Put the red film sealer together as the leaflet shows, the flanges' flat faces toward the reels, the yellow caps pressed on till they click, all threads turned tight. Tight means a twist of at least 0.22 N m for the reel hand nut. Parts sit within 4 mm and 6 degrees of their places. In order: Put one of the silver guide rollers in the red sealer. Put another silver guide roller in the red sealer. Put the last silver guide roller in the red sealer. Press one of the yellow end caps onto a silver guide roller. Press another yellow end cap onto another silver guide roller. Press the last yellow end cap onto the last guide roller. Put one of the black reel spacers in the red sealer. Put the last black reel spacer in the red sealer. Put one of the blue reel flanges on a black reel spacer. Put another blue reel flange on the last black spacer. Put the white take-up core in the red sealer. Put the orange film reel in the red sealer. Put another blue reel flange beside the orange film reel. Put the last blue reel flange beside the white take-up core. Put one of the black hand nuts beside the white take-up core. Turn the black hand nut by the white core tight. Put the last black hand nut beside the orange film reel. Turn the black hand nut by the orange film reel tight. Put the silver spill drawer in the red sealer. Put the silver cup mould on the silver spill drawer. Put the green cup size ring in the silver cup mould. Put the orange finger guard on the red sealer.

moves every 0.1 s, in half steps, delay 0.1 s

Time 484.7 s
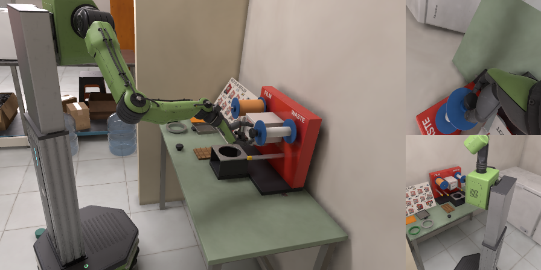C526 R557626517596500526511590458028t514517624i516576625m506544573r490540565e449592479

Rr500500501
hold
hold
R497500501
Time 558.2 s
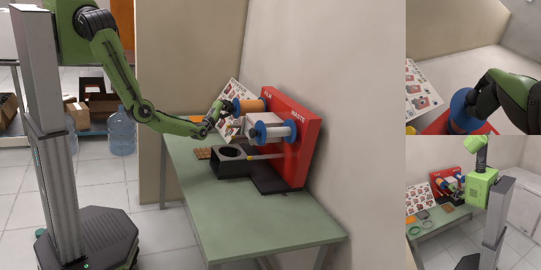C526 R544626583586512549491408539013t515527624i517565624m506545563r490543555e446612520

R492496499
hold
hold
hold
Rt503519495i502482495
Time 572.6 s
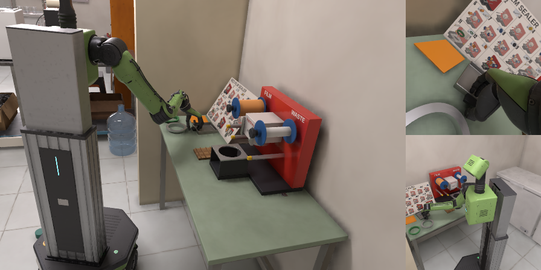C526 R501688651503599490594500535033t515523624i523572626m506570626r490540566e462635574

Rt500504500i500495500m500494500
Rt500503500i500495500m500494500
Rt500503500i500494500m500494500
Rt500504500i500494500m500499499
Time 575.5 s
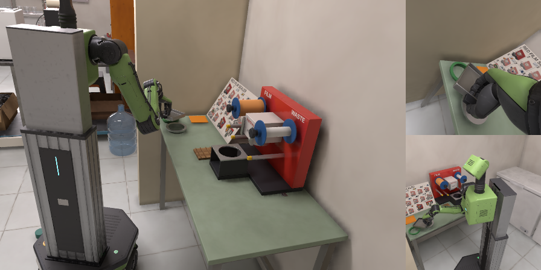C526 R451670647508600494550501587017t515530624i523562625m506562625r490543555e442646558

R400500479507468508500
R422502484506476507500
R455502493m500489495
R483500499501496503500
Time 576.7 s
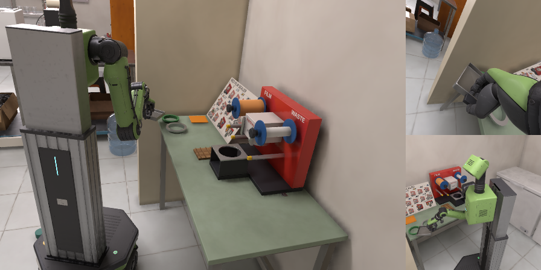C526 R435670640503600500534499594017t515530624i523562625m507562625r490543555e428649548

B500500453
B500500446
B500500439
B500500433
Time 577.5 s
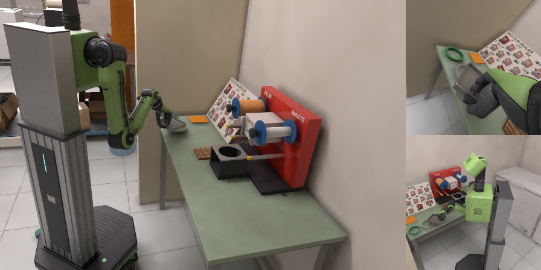C526 R463670610503600499566499575017t515530624i523562625m507562625r490543555e422649525

B500500418
B500500418
B500500419
B500500421
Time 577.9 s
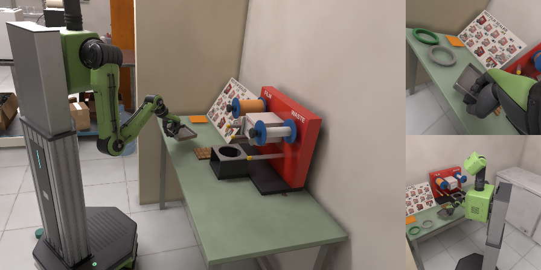C526 R474670584502600498582499557017t515530624i523562625m507562625r490543555e414649513

B500500425
B500500429
B500500434
Rt503520493m499488494 B500500440
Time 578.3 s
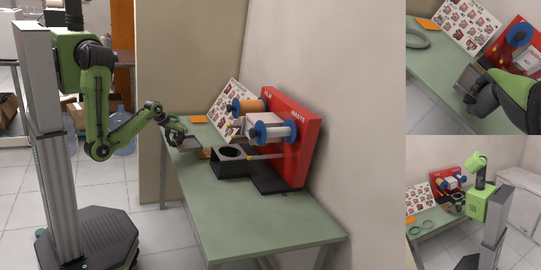C526 R479670560502600498593499537017t515530624i523562625m507562625r490543555e404649504

B500500447
B500500454
B500500462
B500500471
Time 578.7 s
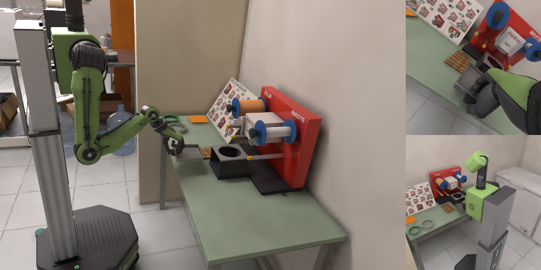C526 R479670544502600498597499524017t516530624i523562625m506562625r490543555e398649500

R502498501 B500500479
B500500488
R501500503
hold
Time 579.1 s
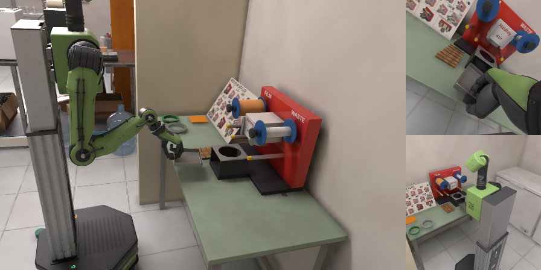C526 R478669536501600498599499517017t516530624i523562625m506562625r490543555e395649498

R500498500
hold
hold
R514506502499498497500
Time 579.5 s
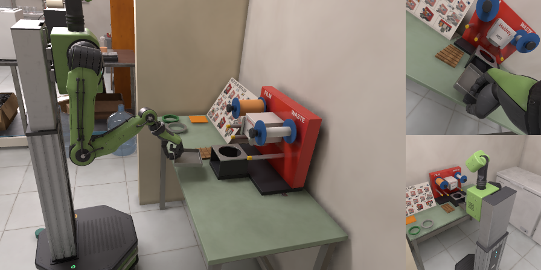C526 R478670537501600498599499517017t516530624i523562625m506562625r490543555e395649498

R530514502498496495500
R536520499501500492500
R531522494506506492500
R522518495508508493500
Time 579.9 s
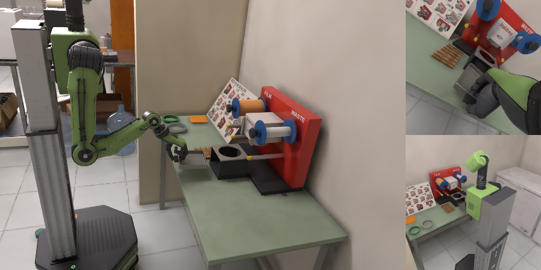C526 R485674537506600499598495517017t516530624i523562625m506562625r490543555e397649497

R513510495
hold
R501498498501500498500
R500498500
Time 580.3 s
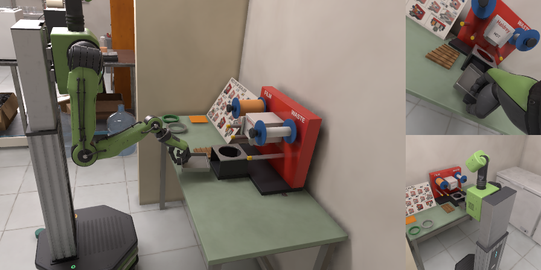C526 R487675536507600501599493514017t516530624i523562625m506562625r490543555e397649496

hold
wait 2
R499498497t501520494i499489497m499488494
hold
hold
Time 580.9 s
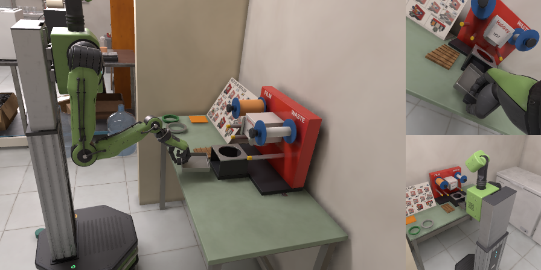C526 R487675536508600501599492514017t516530624i524562626m506562625r490543555e397649496

hold
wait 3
R502498501
R508500501500500500500
R510502502
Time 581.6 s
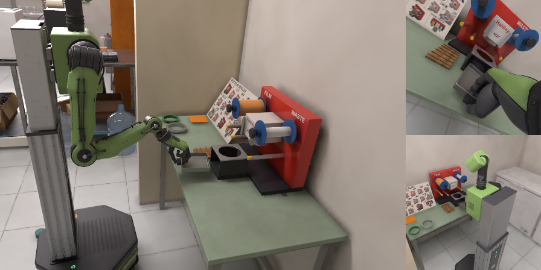C526 R487675536508600501599492514017t516530624i524562626m506562625r490543555e398649497

R512502503
R510502502500500500500
R510502502
R510500502
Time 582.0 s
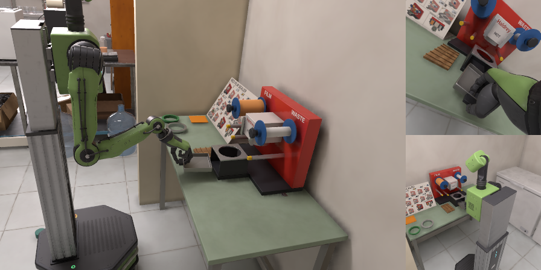C526 R489676537507600501599493514017t516530624i524562626m506562625r490543555e400649498

R512500503498500499500
R512502503
R510500502
R510498502
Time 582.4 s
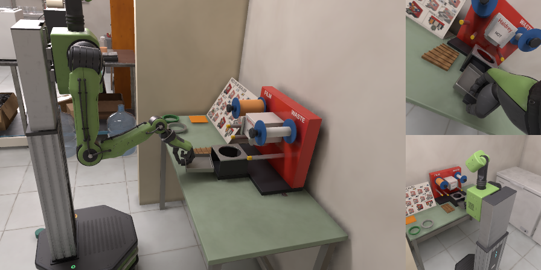C526 R492677537507600500599493514017t516530624i524562626m506562625r490543555e402649499

R512500503
R512500503
R506498505500500500500
R501498507502500501500
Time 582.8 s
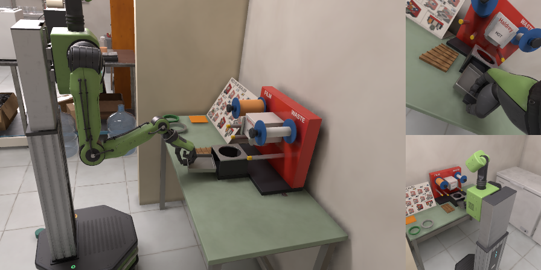C526 R494677538507600500599493514017t516530624i524562626m506562625r490543555e404650501

R498498510
R497498512503500499500
R498498510503500499500
R504498506
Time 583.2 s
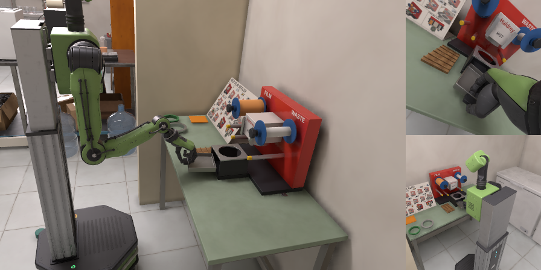C526 R494677540506600502599494514017t516530624i524562626m506562624r490543555e404650503

R509498504498498499500
R510500502
R511502500
R512502499498498499500
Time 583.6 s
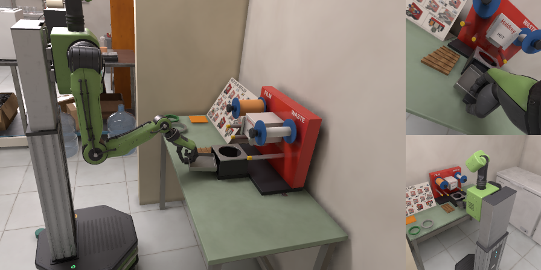C526 R495677541506600501599494515017t516530624i524562626m506562624r490543555e405650503

R512500499496496498500
R510500498496496498500
R507500499496496498500
R504500500
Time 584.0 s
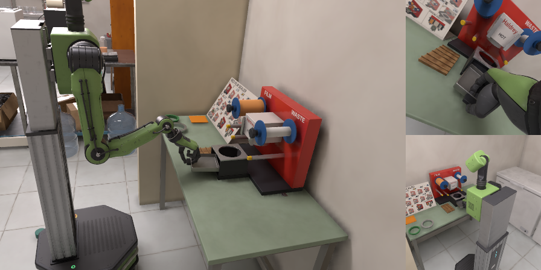C526 R498677540506600499598494517017t516530624i524562626m506562624r490543555e408650504

Rt500520493
hold
hold
R510502498496496498500
R522504495491492496500
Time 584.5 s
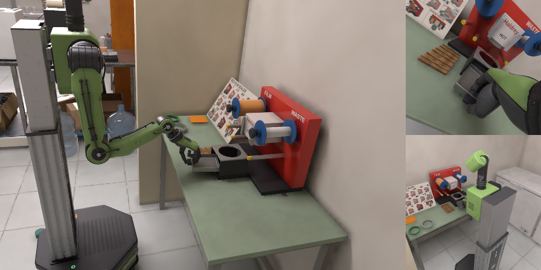C526 R499678540507600498598494518017t516530624i524562626m506562624r490543555e409650504

R531506494488490497500
R535508496488490497500
R536508499491490496500
R534508502493492497500
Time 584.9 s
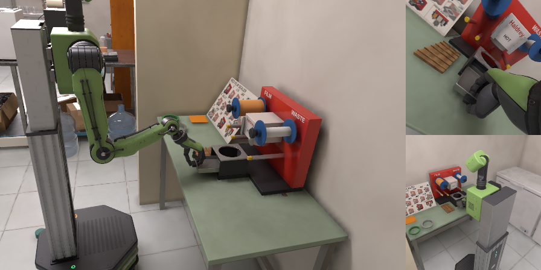C526 R506679539509599490596494526017t516530624i524562626m506562624r490543555e414649506

R533506504
R533506509
R531504510
R524504506t500519494i498488496
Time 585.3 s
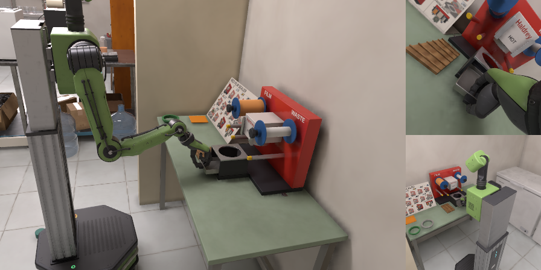C526 R513681540510599488596494529017t515530624i524562626m506562624r490543555e420648509

R512502503
hold
R500498500
hold
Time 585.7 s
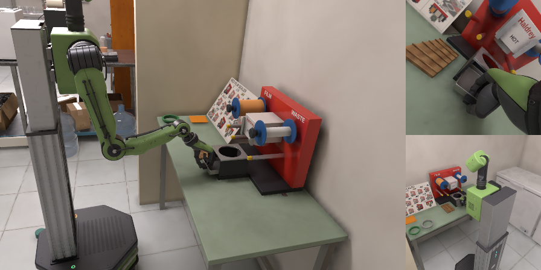C526 R516682541510599488596494528017t515530624i524562626m506562624r490543555e422648510

R500500500500500500500t501515496i498492497m500491496
Rt500505499i499497499m500497499
Rt500499500i500501500m500501500
Rt500498500i501502500m500502500
Rt500497500i500503500m500503500
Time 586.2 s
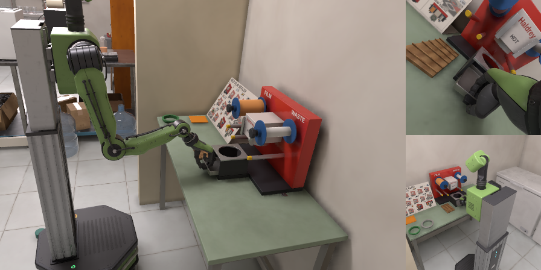C526 R516682541510599488596494528020t515528624i524563626m506563625r490543555e422648510

Rt500497500i500504500m500504500
Rt500496500i500506500m500505500r500498505
Rt500498500r500499505
Rr500499505
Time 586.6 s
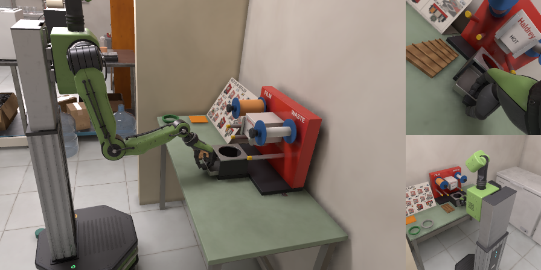C526 R516682541510599488596494528029t515524624i524568626m506568625r490541558e422648510

Rr500499506
R498498499
R497482497500500496500
R494470493502500490500r500500501
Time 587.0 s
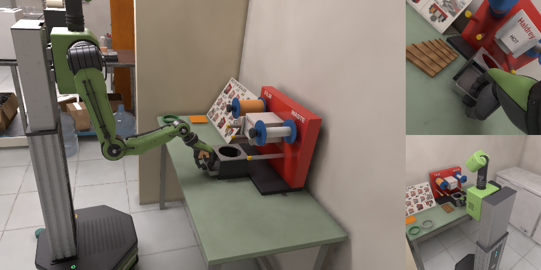C526 R515681540510599488596493528031t515523624i524570626m506569625r490540565e421648509

R485480489506498483500r500500501
R476496485509496475500t500504500i500494499m500497500
R469502486512494473500t500512500i500488499m500489500
R465500491514494473500t501506499i499497499m500498500
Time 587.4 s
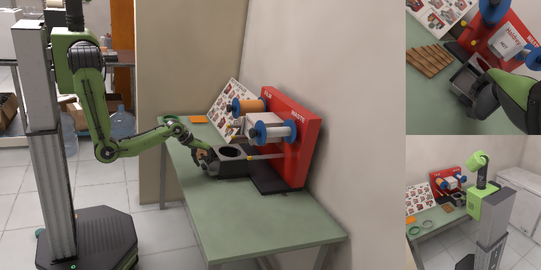C526 R512678538525597493593478530026t515526624i524566625m506567625r490540566e411649500

R459496494516492474500t500501500i500499500m500499500
R460496497515490476500t500503500i500497500m500496500
R477510498508494486500t500502500i500497500m500496500
R497528501504498495500t500504500i500496500m500495500
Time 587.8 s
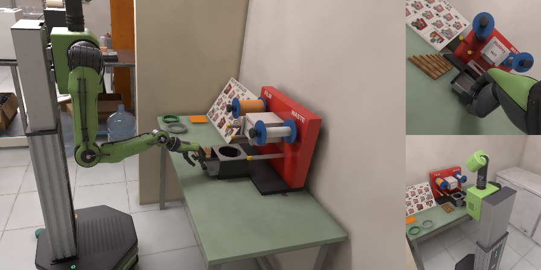C526 R505677537542591505585459532014t515532624i524561625m506561625r490540566e399647492

R515534507t500506498m500498499
R523526508t501514495i499494498m500494497r500500497
R529512509498500499500t500501500i499500500m500499500r501500500
R533504510t501503499i499498499m500497499r500500499
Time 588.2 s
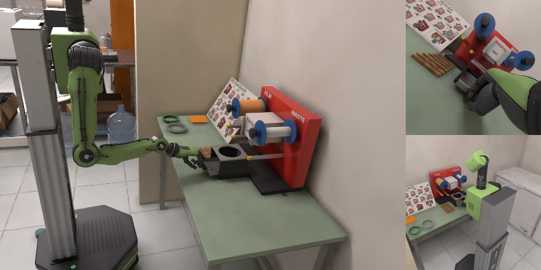C526 R508683539543590506585457532000t516542621i523556624m506556623r490540564e402648496

R536500512501502498500t501508498i499496499m499496499r500500497
R535500509t501510496i499494498r500500497
R530500507t500506498i500497499r500500497
R525500507498500499500t499490503i501504501m501506503r500500504
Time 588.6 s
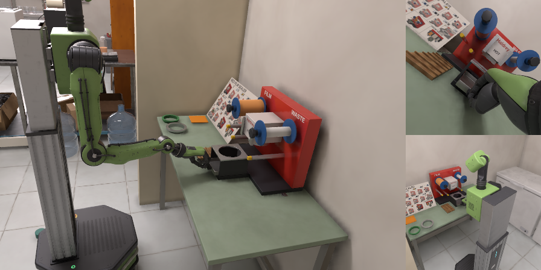C526 R516683541544590506585456531000t516545621i522554624m505553622r490540562e408649500

R521500507i501504502
R515500505t499492503
R510500502m500503501
hold
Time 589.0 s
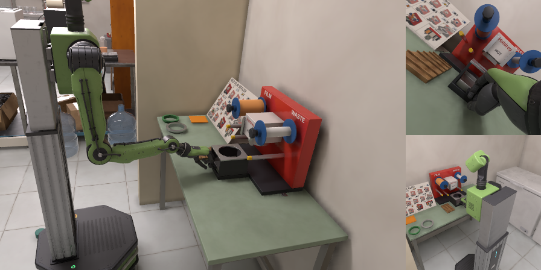C526 R519683542544590505585457531005t515535624i523557625m506555624r490540566e411649502

Rm500506502
Ri501503501m500506503
R502500501m501507503
R493494497i501504501
R481488494m501507503
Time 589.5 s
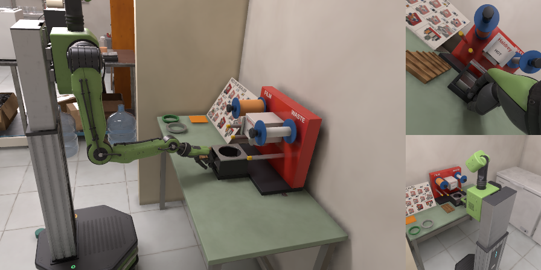C526 R519682541544589505585456531009t515535625i524559626m507559625r490540566e410649501

R467476491i500501500
R457464489497498501500i500499500m499498500
R457440487494498504500m499496499
R464424488491500505500
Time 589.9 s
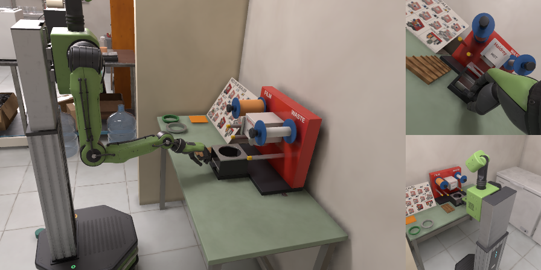C526 R511674539543590503585458533009t515535625i524559626m506560627r490540566e404648496

R481438494496506509500m500498499
R498462499502512514500
R505484502504510511500
hold
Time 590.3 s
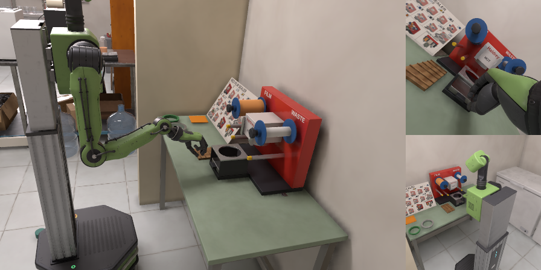C526 R508665538537593501589465528008t515535625i524559626m506558626r490540566e408648495

hold
hold
Rt500498500i500504500m500501500
R500500500t500482502i500517501m501513501r500500506
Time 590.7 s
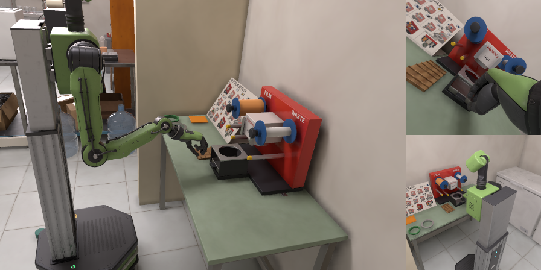C526 R508665538536593501589465527009t515535625i524560626m506558626r490540566e408648495

Rt498459500i500547495m500538500r498509529
Rt498443489i501556487m499555491r497547547
Rt499451482i498545483m497551484r496581532
Rt500470483i496522488r498573507
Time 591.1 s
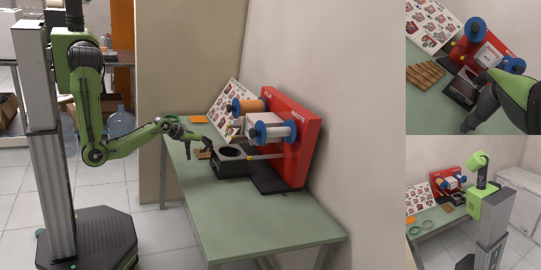C526 R508665538536593501589465527096t513477617i524618615m505614619r486586616e408648495

Rt502487490i497512492r502541490
Rt502495495m500507495r502514493
Rr501507496
B500500502
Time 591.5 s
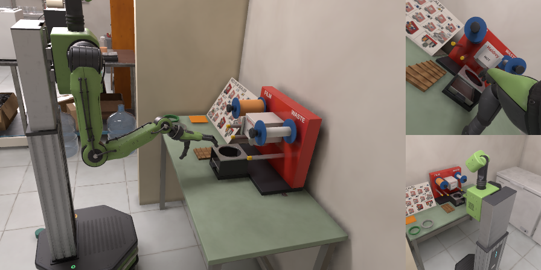C526 R508665538536593501589465527096t515464607i522630607m504629609r488629606e408648495

B500500511
B500500524
R501500503 B500500536
B500500547
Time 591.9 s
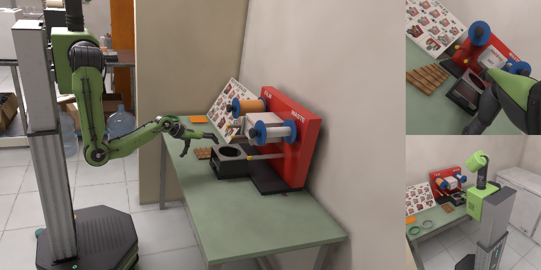C526 R509665547536593503588465533096t515464606i522630607m504630608r487630605e411648498

B500500557
R499500502 B500500565
B500500570
B500500574
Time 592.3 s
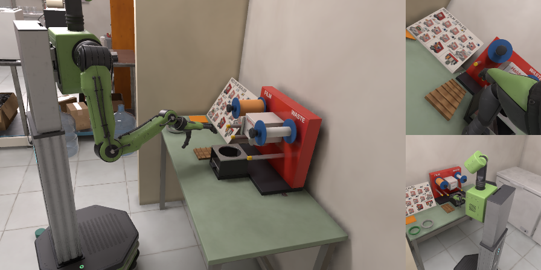C526 R507665574535593510580465549096t515464606i522630607m504630608r487630605e420648508

R499498502 B500500577
B500500577
R499500502 B500500575
B500500570
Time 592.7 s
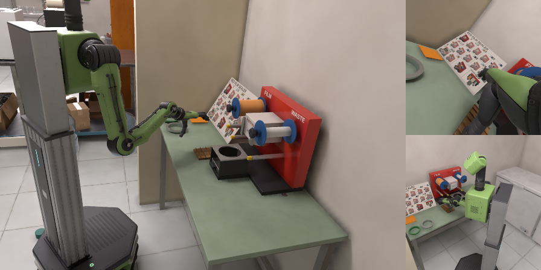C526 R498665606532593518566465566096t515464606i522630607m504630608r487630605e429648521

B500500563
B500500556
R501500498 B500500547
B500500536
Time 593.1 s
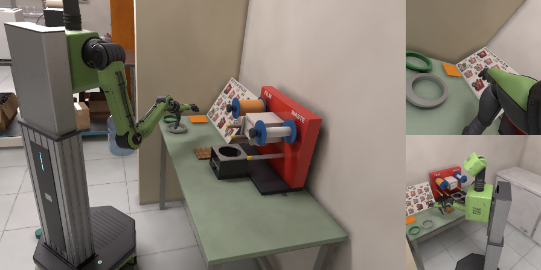C526 R487665628528593523554465577096t515464606i522630607m504630608r487630605e434648532

B500500523
R499500497 B500500511
hold
R501500498
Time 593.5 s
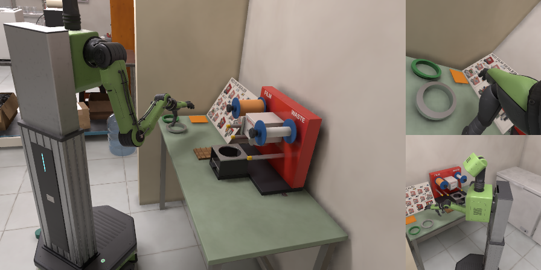C526 R483665633527593524550465579096t515464606i522630607m504630608r487630605e435648535

hold
hold
R505504513489502504500t500502501i500497502m500498501r500499501
R507508527481504509500t500505505i500493505m500495504r500495504
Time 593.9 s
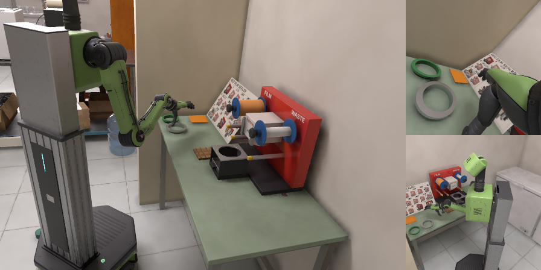C526 R484665633526594521551468579096t515464607i521629608m504630609r487630605e435648537

R501520547477506518500r500495504
R491534555476504524500i500496503m500496504r500495504
R483534552480502524500t500502502
R479528541487502518500t500501500m500499500
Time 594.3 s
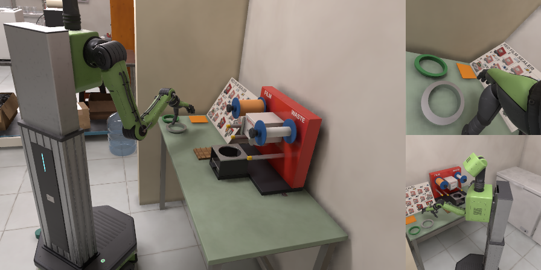C526 R482672644511599505557490581096t515469612i521623613m504624614r487624610e434648557

R484518526492500512500t500499500m500499501
R489510515497500507500t500502501i500499501m500499501
Rt500507504i499496502m500497501
R497500503t500501500i500501500m499500500
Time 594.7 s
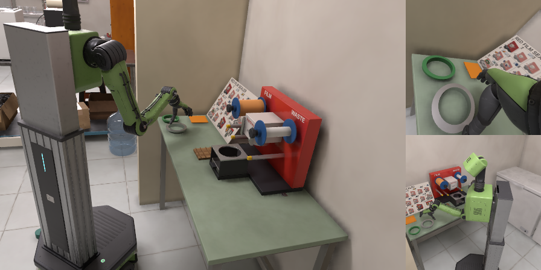C526 R480674647505600501558496581096t515470613i521622613m504623614r487624610e433648563

Rt500503502i500499501m500499501
Rt500497499i500502499m500502500
Rm500501500
Rt500497498
R501500498
